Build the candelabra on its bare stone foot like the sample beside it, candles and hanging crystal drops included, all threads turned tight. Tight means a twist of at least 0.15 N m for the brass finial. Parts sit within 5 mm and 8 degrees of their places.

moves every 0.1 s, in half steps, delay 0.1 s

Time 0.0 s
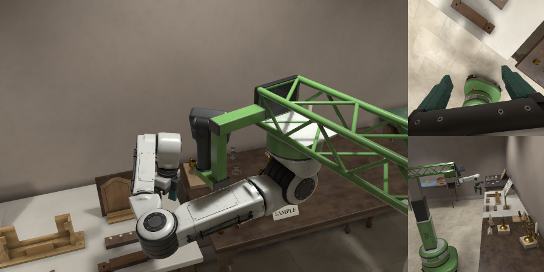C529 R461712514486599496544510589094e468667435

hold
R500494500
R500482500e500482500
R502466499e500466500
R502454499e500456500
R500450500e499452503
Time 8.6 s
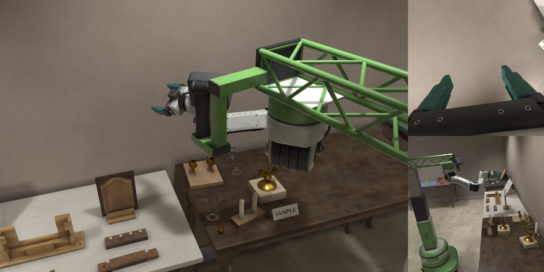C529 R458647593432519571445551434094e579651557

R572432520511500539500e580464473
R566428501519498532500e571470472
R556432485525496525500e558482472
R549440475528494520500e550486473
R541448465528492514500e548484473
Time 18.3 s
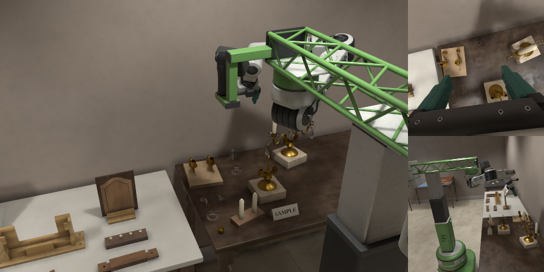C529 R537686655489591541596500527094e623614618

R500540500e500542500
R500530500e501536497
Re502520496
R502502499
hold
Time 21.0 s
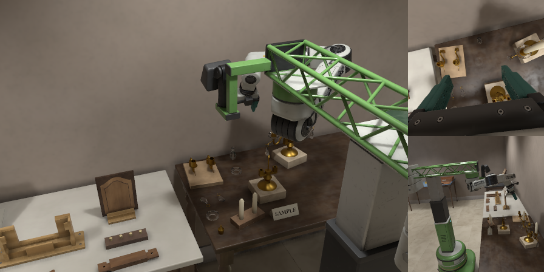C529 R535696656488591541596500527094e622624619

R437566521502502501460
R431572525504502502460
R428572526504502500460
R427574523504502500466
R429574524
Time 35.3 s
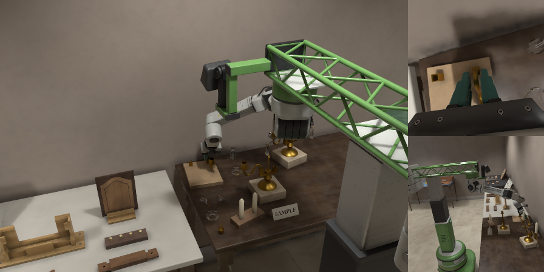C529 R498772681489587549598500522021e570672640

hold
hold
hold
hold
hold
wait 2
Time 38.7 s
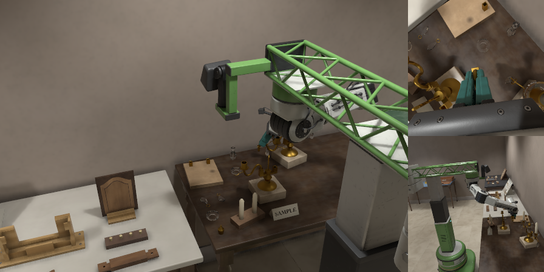C529 R561739655454588507513500599008e646654600

R542500432501464498500
R538500427499464497500
R535500428499464497500
R528500438498470499500
R520500452498478499500
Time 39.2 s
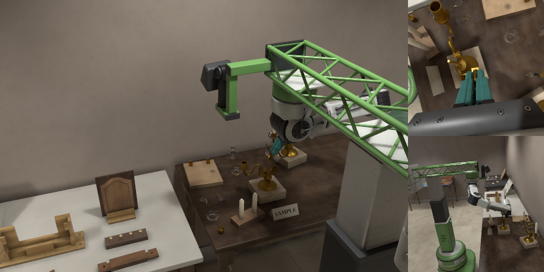C529 R572739636455589491480499598008e653656587

R511498474500488500500
hold
R500498500501498498500
R500500500
hold
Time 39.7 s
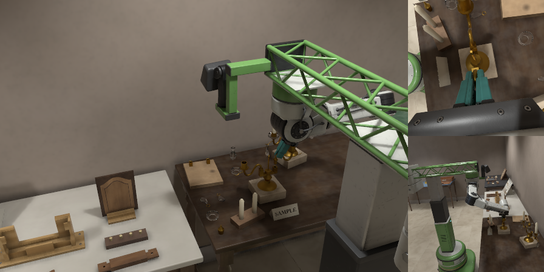C529 R575739629457589486469500595008e655655583

hold
hold
hold
R499500502
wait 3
R501508498499500502500
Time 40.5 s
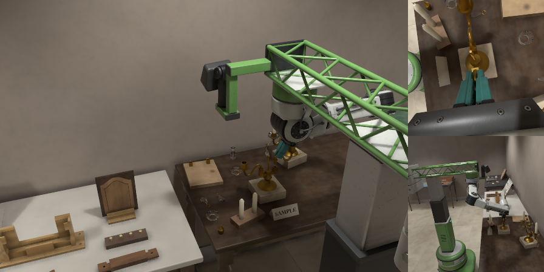C529 R575739630457589486469500595008e654655584

R501518498
R500520500
R500518500
R500520500
R500522500
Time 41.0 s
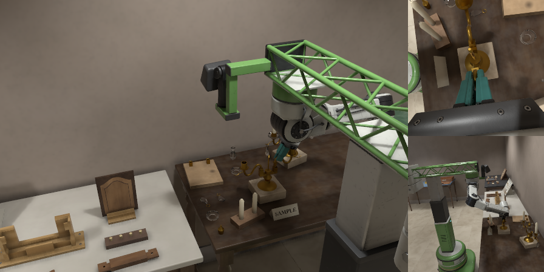C529 R575743630456588486469500595008e654659584

R500522500
R500520500
R500512500
hold
hold
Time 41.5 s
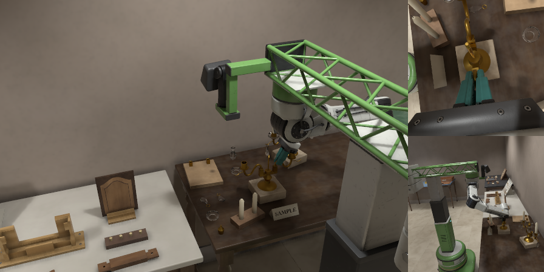C529 R575748630456588486469500595008e654662584

R498506499498500499515
hold
hold
hold
hold
hold
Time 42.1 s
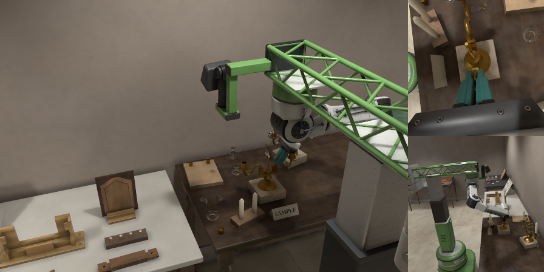C529 R575748630456589485469501595012e654662585

hold
hold
hold
hold
R502474501
R502450501
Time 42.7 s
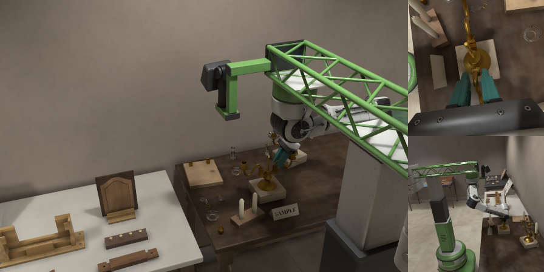C529 R575747630456589485469501595023e654661585

R501438498
R497440501500498500524
R486452518499492502500
R473468538499482502500
R462482559499472502500
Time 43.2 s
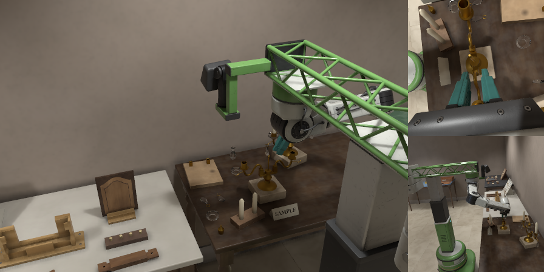C529 R573734632456588483465501594023e654654585

R453490573499466502500
R446496573498464504500
R444500568499462502500
R442500560499462502500
R437500548499464502500
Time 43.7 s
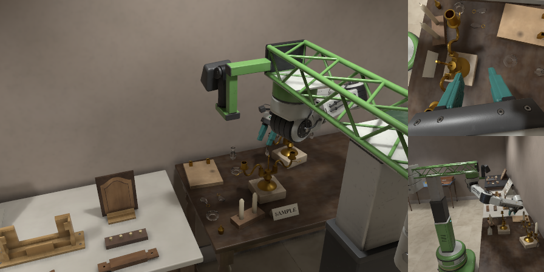C529 R560732650463587468436501577047e639657609

R432500535499464502500
R427498523499462502500
R423498509499462502500
R419500496499464502500e418502550
R417504482499464502500e419504543
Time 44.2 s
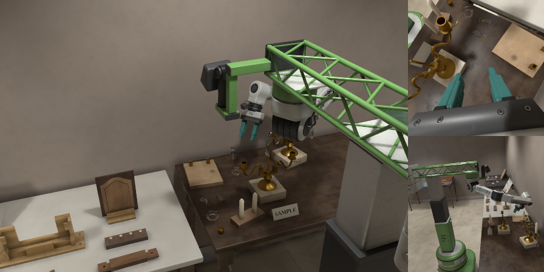C529 R540732657474586456414500551047e617661628

R420508472497464501500e420506537
R428518460497464501500
R437528452497462501500
R448542444497462501500
R461552437497464501500
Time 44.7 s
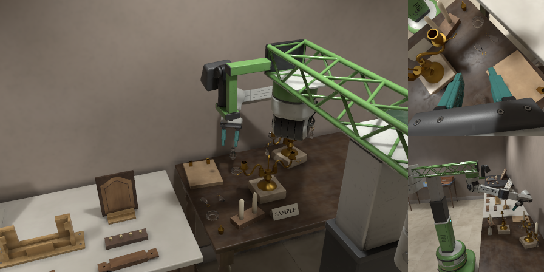C529 R521737647491584447402500518047e596663637

R472560429497464501500
R481568425497464501500
R487572421497466501500
R494574420498468499500
R495572423498468499500
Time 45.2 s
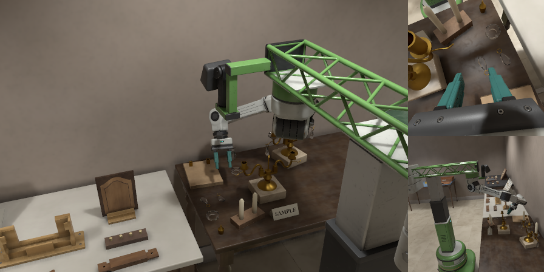C529 R515755628508583445401500485047e584673638

R495568427497470501500
R497554442497476501500
R498536461500484500500
R499518481
R499506493500498500500
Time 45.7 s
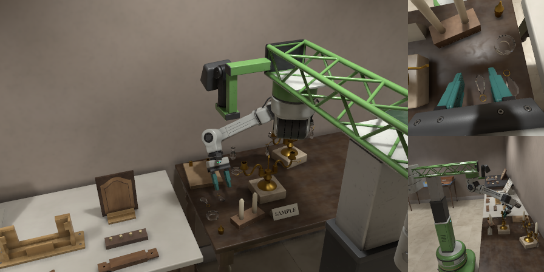C529 R514769612521582447407500464047e575683637

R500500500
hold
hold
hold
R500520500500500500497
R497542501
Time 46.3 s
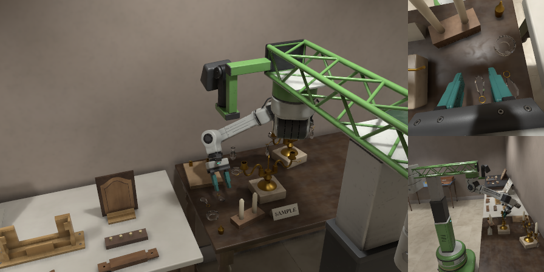C529 R514770612521582447407500463047e575683636

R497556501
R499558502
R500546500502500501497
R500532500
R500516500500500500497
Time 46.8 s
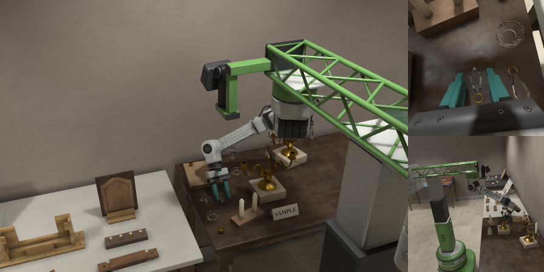C529 R513783612521582447407500463042e571691634

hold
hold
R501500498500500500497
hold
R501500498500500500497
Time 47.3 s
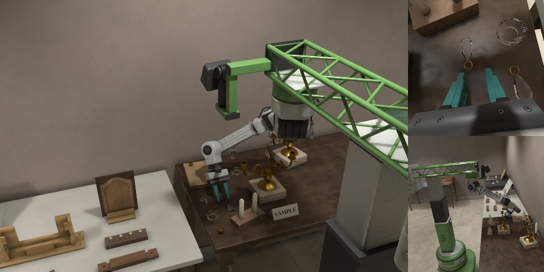C529 R513785613521582447407500463036e570692633

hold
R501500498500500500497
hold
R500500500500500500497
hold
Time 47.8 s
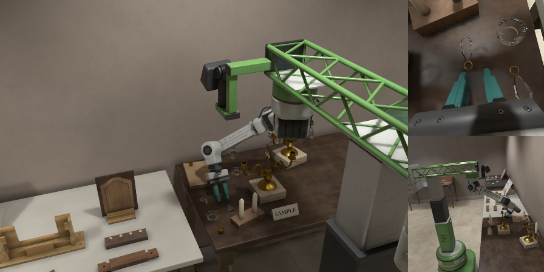C529 R513785612521582447407500463028e570692633

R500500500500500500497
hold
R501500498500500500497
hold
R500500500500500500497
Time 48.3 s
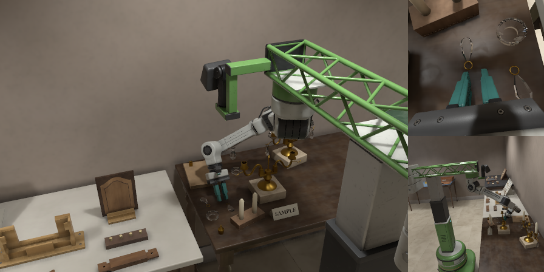C529 R513785612521582447407500463022e570692633

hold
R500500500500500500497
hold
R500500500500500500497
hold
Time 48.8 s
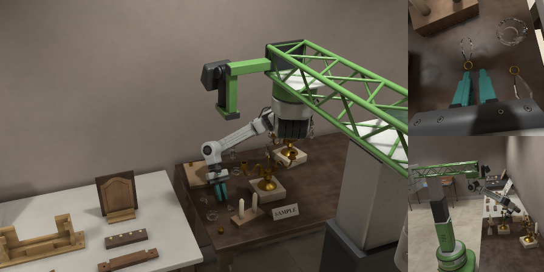C529 R513785612521582447407500463013e570692633

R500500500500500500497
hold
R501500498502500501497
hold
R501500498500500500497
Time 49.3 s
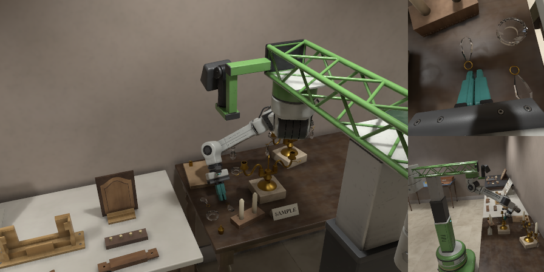C529 R514785612521582447407500463005e570692633

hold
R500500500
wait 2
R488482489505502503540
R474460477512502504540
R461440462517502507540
